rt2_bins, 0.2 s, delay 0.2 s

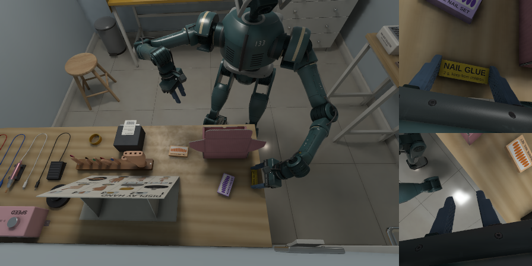R 417 -205 199, 4 26 -96, 99 -11 1, 35. L 599 210 19, 17 -59 -79, -96 -27 0, 74. Base. Camera 915 125 892, -44 -23 -87, -37 93 -5

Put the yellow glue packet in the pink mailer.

0 132 125 129 128 128 129 173 126 134 163 127 128 133 89 128 128 128
